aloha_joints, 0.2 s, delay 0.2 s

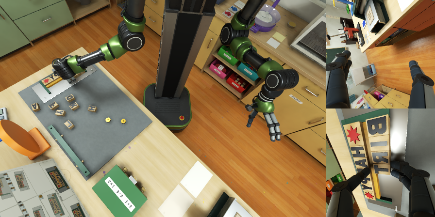R joints 70 3 73 -60 -62 -91, 114 -675 43, -21 -20 -96, 69 66 -29, 46, tips 0 -32 145, 12 31 147, -12 31 147. L joints 10 -12 124 0 -100 -1, 495 295 251, 77 14 -62, -61 -9 -78, 126, tips 0 75 145, 12 -74 147, -12 -74 147. Torso joints 766. Base. Camera 679 -203 869, -41 10 -91, 2 99 10
[0.177, -0.214, 2.166, -0.007, -1.747, -0.014, 1.00, 0.000, 0.075, 0.145, 0.012, -0.074, 0.147, -0.012, -0.074, 0.147, 1.229, 0.060, 1.268, -1.041, -1.083, -1.588, 0.36, 0.000, -0.032, 0.145, 0.012, 0.031, 0.147, -0.012, 0.031, 0.147, 0.766, 0.000, 0.000, 0.000]

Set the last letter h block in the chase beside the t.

[0.178, -0.214, 2.166, -0.007, -1.747, -0.015, 1.00, 0.000, 0.075, 0.145, 0.012, -0.074, 0.147, -0.012, -0.074, 0.147, 1.192, 0.007, 1.404, -1.001, -1.126, -1.664, 0.36, 0.000, -0.032, 0.145, 0.012, 0.031, 0.147, -0.012, 0.031, 0.147, 0.765, 0.000, 0.000, -0.001]
